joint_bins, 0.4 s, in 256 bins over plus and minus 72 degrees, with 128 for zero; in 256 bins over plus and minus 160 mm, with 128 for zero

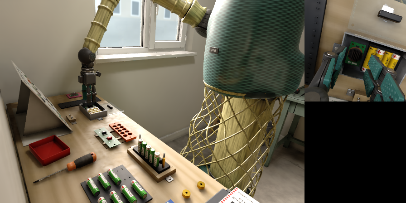R joints 120 25 13 98 -50 -31 16, 749 -321 76, 1 0 -100, -24 97 0, 45. Torso joints 749. Base. Camera 872 729 484, -41 -83 -38, -91 42 6

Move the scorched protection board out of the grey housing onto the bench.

127 127 127 128 128 129 129 67 128 128 128 128
